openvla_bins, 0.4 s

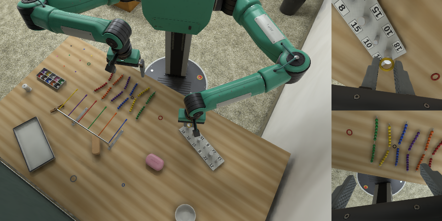R -152 -158 855, 0 41 91, -99 -16 7, 110. L 110 64 970, 0 41 91, -100 -7 4, 25. Base. Camera 1794, 0 -41 -91

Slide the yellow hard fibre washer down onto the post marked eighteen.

128 128 128 128 128 128 255 127 130 138 128 128 128 32 128 128 128
